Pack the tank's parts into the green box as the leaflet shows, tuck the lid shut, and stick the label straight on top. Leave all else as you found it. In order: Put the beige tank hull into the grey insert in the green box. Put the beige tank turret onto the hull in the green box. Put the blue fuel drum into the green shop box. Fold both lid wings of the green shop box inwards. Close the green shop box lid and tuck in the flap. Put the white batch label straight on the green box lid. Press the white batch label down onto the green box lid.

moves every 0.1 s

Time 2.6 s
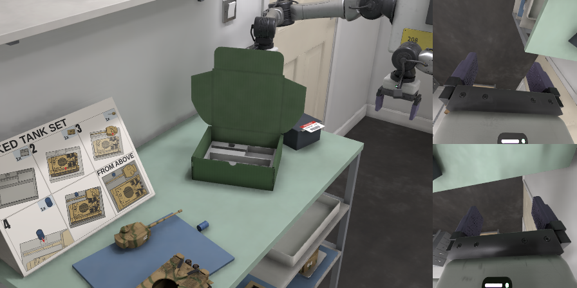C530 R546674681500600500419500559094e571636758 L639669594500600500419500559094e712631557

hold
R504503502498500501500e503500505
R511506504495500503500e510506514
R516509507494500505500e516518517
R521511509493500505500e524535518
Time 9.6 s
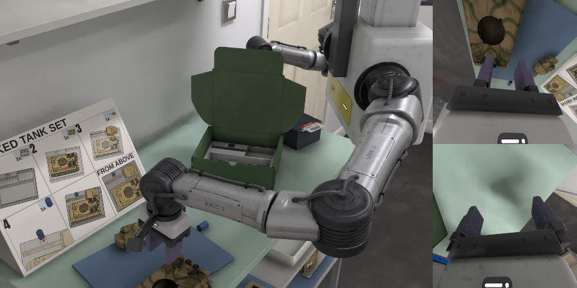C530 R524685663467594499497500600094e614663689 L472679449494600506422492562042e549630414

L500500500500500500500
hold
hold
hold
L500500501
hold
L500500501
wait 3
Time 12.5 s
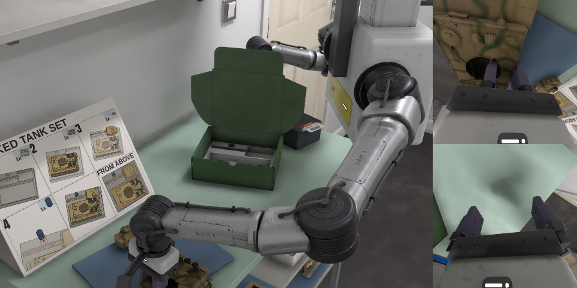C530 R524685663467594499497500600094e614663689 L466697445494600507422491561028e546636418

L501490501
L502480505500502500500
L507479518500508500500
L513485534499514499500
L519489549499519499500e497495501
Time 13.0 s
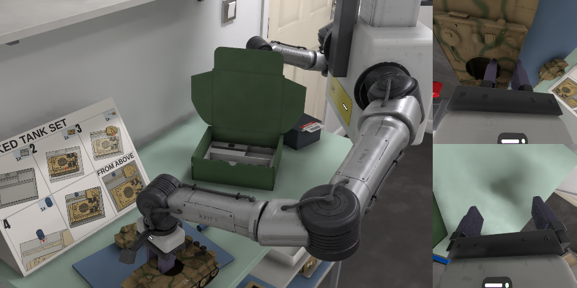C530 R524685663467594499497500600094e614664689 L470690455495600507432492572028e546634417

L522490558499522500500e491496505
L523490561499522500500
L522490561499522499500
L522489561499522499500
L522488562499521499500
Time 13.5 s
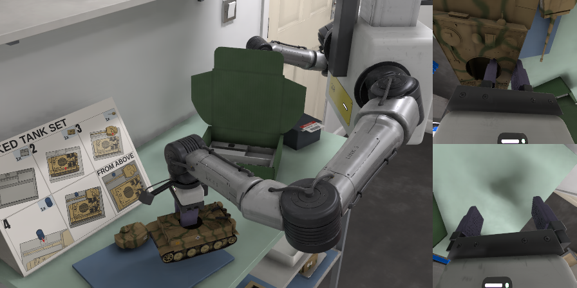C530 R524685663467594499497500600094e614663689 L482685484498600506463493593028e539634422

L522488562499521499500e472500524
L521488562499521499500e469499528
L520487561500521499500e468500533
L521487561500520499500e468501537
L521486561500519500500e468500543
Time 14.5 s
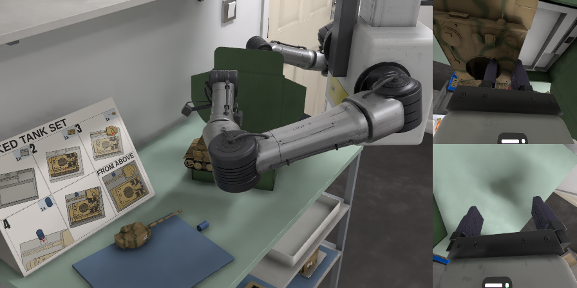C530 R524685663467594499497500600094e614663689 L508672554503600505528495596028e509634467

L523497561
L522503558
L519509546
L514513531
L507510514
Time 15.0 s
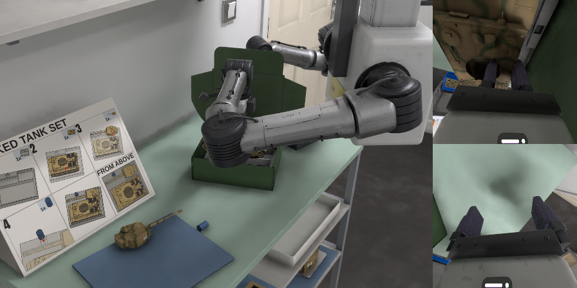C530 R525685663467594499497500600094e614663689 L518675579503600505528495596028e505637495

hold
hold
L500499500
hold
hold
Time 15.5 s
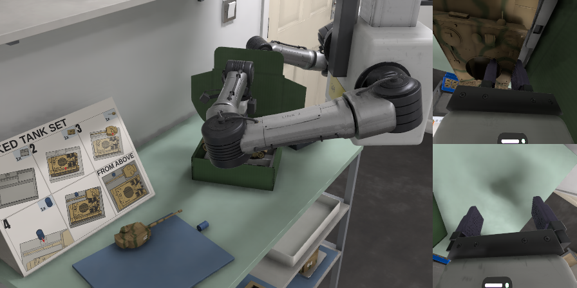C530 R524685663467594499497500600094e614663689 L518676579503600505528494596028e506638496

hold
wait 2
L500514501
L500529501
L500534502
L500530501499500501500
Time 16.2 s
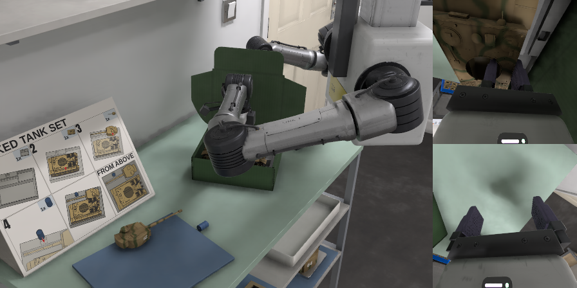C530 R525685663467594499497500600094e614663689 L518686579503600505528495596028e507643496

L500524501
L500518501
L501514502
L501512504
L500509502
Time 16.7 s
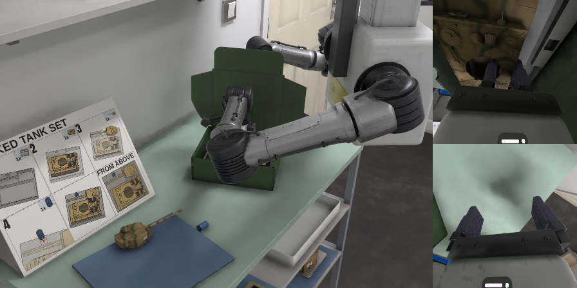C530 R524685663467594499497500600094e614663689 L519697581502600504528495596028e509649497

L499506499500500500510
L499503498500500500509
L500501499
hold
hold
hold
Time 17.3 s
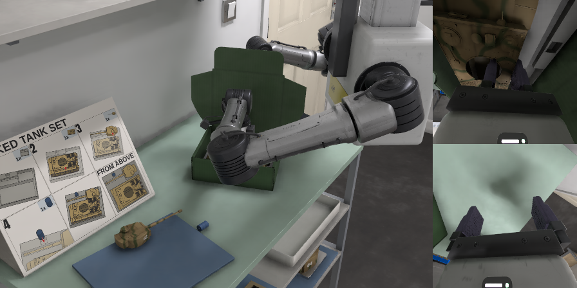C530 R524685663467594499497500600094e614663689 L518698580503600504528495596028e510650497

hold
hold
hold
hold
L500484500e496489500
L500468499500501500503e493480499
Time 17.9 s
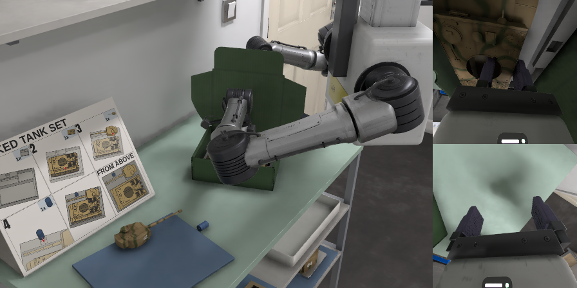C530 R525685663467594499497500600094e614663689 L519695580502600504528495596037e509648497

L497464498500502500500
L494470495500505500500
L486481485500513501500
L476490474500522501500
L467495464500527502500
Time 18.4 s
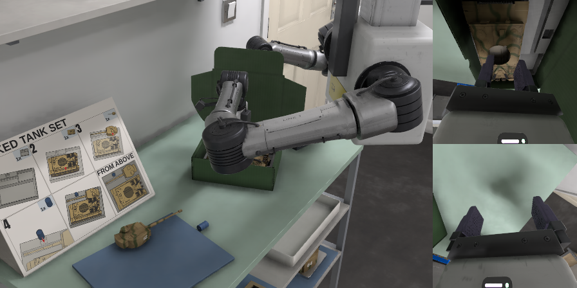C530 R525685663467594499497500600094e614663689 L512682574502600504547495588040e506639490

L462498459500529502500
L461499456500529502500
L462499456500529502500
L463499456500530502500
L464500455500530502500
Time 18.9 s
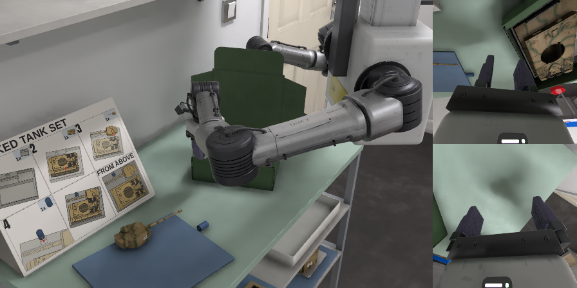C530 R524685663467594499497500600094e614663689 L491681551500600504586497551040e508633469

L464500454499530502500
L465499454499530502500e509487471
L465500454500530502500
L465501454500530502500
L465501453499530503500
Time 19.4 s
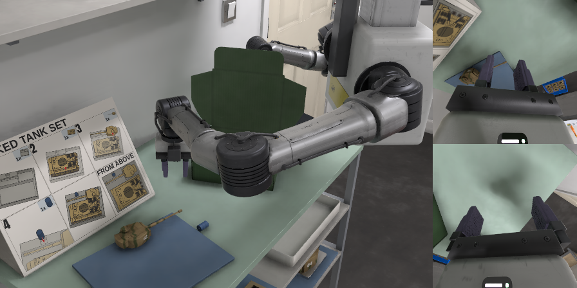C530 R524685663467594499497500600094e614663689 L472681526500600504600501497040e513628454

L464501453499530503500
L463502452499530502500
L463503452499530502500
L464503453499530502500
L466504456499529502500e501498499
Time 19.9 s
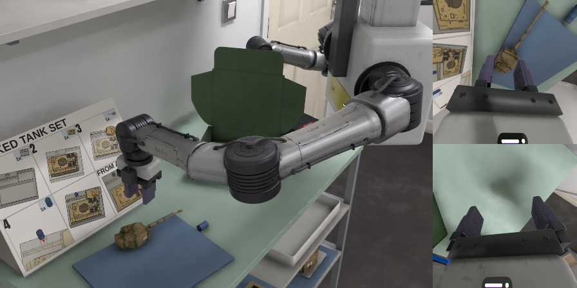C530 R524685663467594499497500600094e614663689 L452682500498600504583504445040e516627448

L473504466499524502500e499498502
L482503477499518502500e499499502
L491502489499510501500
hold
hold
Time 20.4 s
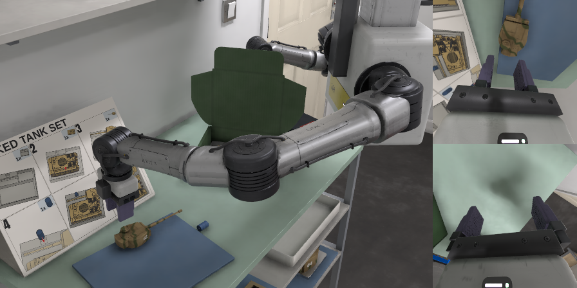C530 R524685663467594499497500600094e614663689 L443684489497600504565505424040e515626449

hold
hold
L502512504499499499500
L503524507498499498500
L503529508498500498500
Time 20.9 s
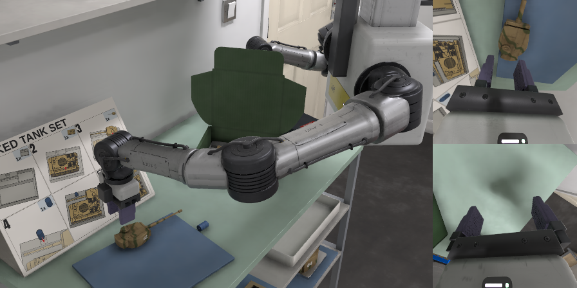C530 R524685663467594499497500600094e614663689 L443687491498600503565503424040e515629451

L502526506498500499500
L502522502
L501516500
L500508500
hold
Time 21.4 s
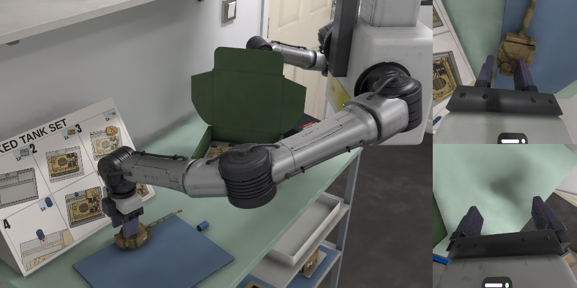C530 R524685663467594499497500600094e614663689 L444699492500600501566501425040e514634454

hold
L500500500500500500460
hold
hold
hold
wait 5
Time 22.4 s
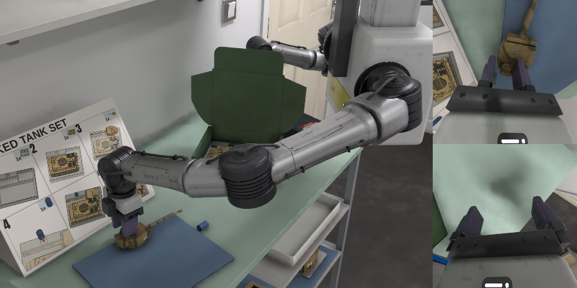C530 R524685663467594499497500600094e614663689 L444699493500600501566501425034e514634454

hold
hold
hold
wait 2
L500489501
L501479503500497500500
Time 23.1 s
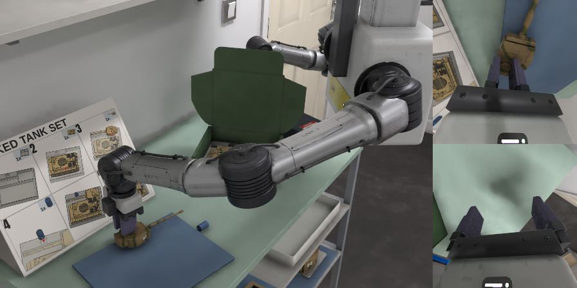C530 R524685663467594499497500600094e614663689 L444699493500600501566501425020e514633453

L506476511500490500500e500485495
L514480522500482499500
L523481534500476499500
L530481543500473500500
L534481546500472500500
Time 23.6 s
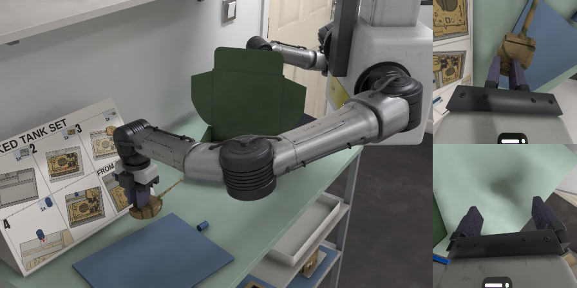C530 R524685663467594499497500600094e614663689 L454686506499600500587501451020e514628452

L537483547500471499500e496493506
L540485547500471499500
L541486546500471499500
L543488546500471499500
L544490545500471499500
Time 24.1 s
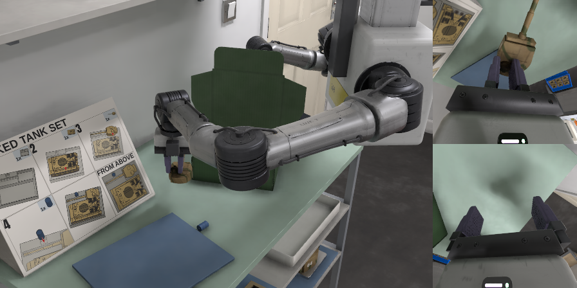C530 R524685663467594499497500600094e614664689 L476678531500600499600500504020e511626457

L545491544500471499500
L545493543500471499500e491502525
L545495542500472499500e490500530
L546496542500471499500e491505532
L547498541500471500500e492508536
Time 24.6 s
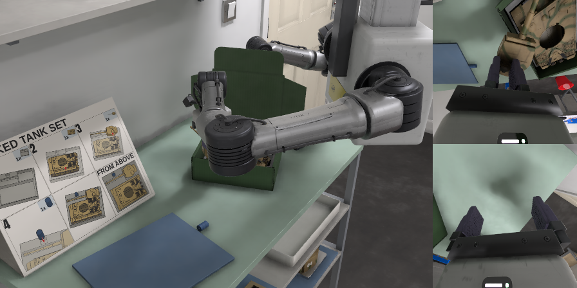C530 R524685663467594499497500600094e614663689 L501674553501600499584500555020e506627472

L548499540500471500500e493507539
L547502540500471499500e495510543
L546503540500471499500
L544505538500471500500
L541507535500473500500
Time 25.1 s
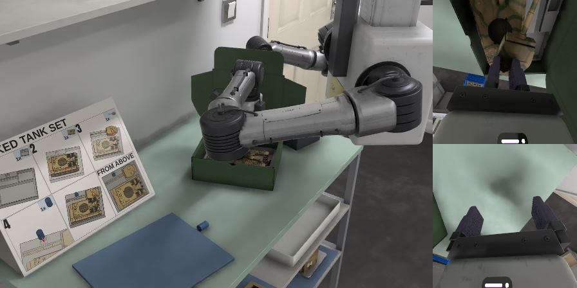C530 R524685663467594499497500600094e614663689 L526675574501600499544500590020e504633496

L531507527500478500500
L519506518500484500500
L508503508500491500500
L502501502
hold
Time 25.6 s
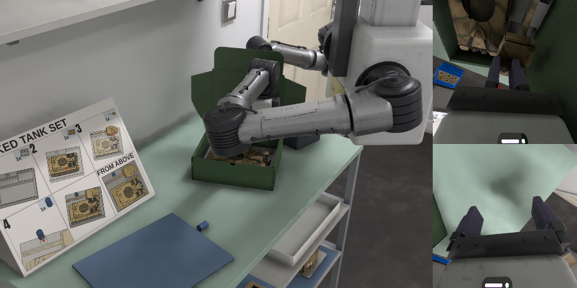C530 R524685663467594499497500600094e614663689 L536678583502600499520501598020e506637507

L500500500
hold
hold
L501513502501500502500
L502525506501500503500
L504527509501500504500
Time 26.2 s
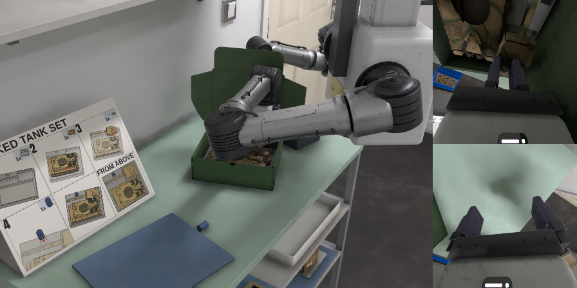C530 R524685663467594499497500600094e614663689 L536685584499600500520501598020e507640508

L503523510501501505500
L502519507501501504500
L501516504501500502500
L500514501501500502500
L500513500
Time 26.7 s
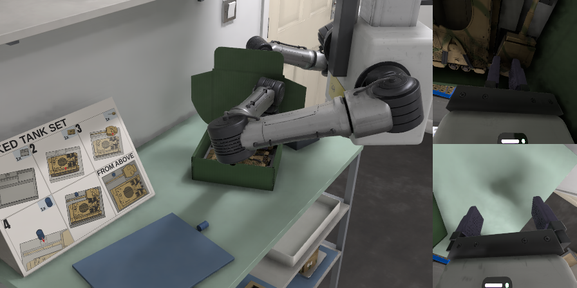C530 R524685663467594499497500600094e614663689 L537693587493600501520500598020e509645511

L501512500500500500500
L502511500499500498500
L501510500499500495500
L499508500498500492510
L498504500499500494508
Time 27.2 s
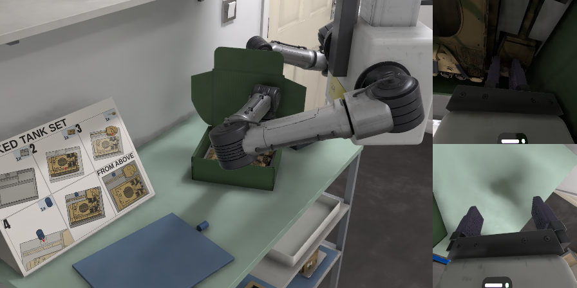C530 R524685663467594499497500600094e614663689 L537699587501600499520501598020e511649510

hold
hold
hold
hold
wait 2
L500485496e496490498
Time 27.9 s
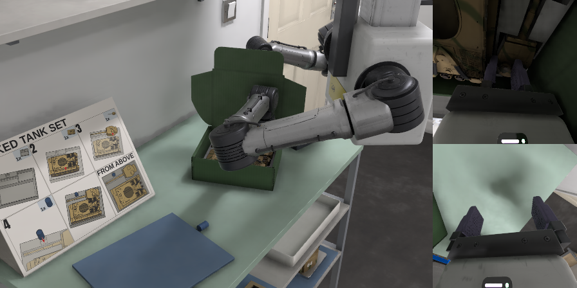C530 R524685663467594499497500600094e614663689 L537700587502600499520500598028e511649510

L498471493500500500508e492481495
L495466489499501501500
L492470485498505502500
L486477479495513504500
L479484473492521505500
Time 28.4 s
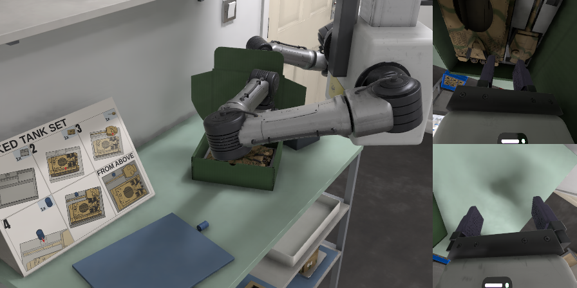C530 R525685663467594499497500600094e614663689 L534684580498600496530504595036e506638505

L475487468490525506500
L475489465489526506500
L478492465488526505500
L480494466486526504500
L482495468486526503500
